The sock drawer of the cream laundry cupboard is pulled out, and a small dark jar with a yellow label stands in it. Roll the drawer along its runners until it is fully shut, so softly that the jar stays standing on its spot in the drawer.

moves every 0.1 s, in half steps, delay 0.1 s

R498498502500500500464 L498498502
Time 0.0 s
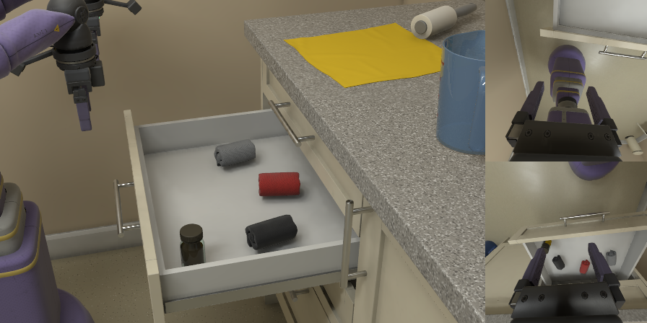C529 R432609491500600500477500597068e397571448 L420610566500600500523500403068e396570616

R498502502500496498500
R500510502498488498500 L496500500
R502520504496480496500 L496500500
R504530506494472492500
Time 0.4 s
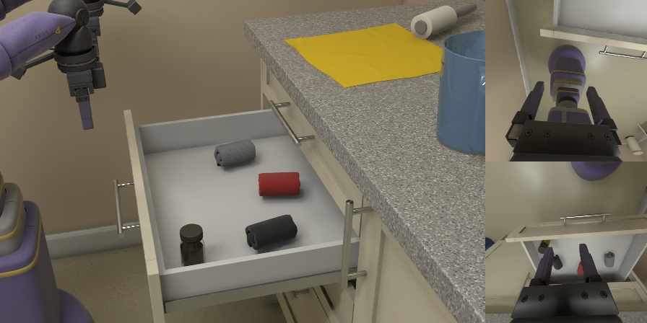C529 R433611491502600498469502595032e397571448 L420610566500600500523500403068e396570616

R506536506494468492500
R506536508494468492500
R504536508494466492500
R502536508494466492500
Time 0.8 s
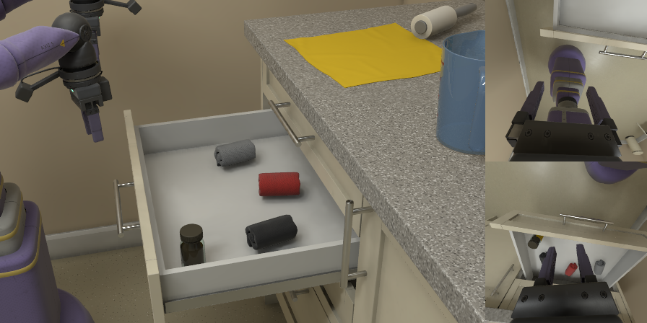C529 R434619492508600495449508586032e398573448 L420610566500600500523500403068e396570616

R502536510494466492500
R500536512494466492500
R500534512494468492500e512518502
R498536512494468492500e512516504
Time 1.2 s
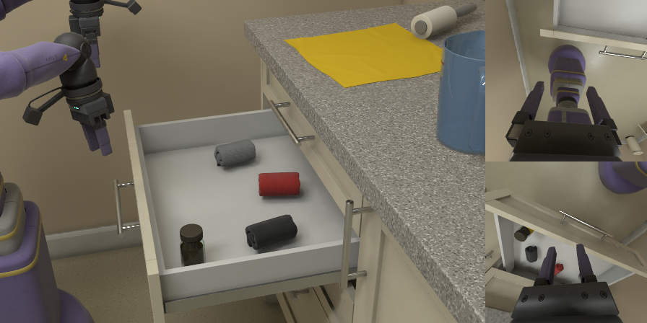C529 R435627495515599493429516568032e400574449 L420610566500600500523500403068e396570615

R498538512494466492500
R498536514494466492500
R496536516496468492500
R496538516496468492500e516516508
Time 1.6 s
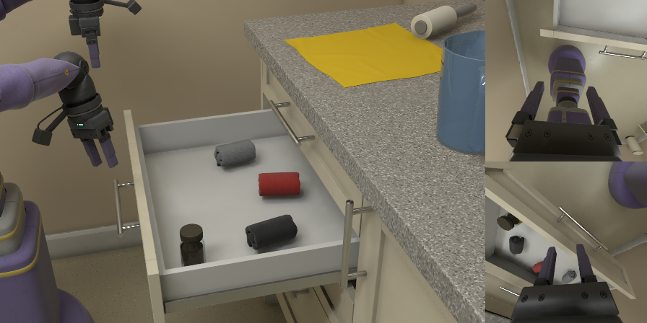C529 R435637498523597494414524545032e403578451 L420610566500600500523500403068e396570615

R495538518494466492500e518518511 Le502504500
R495538520494466492500e520516515
R493538522494468492500e523518517
R493540524494468492500e525520519
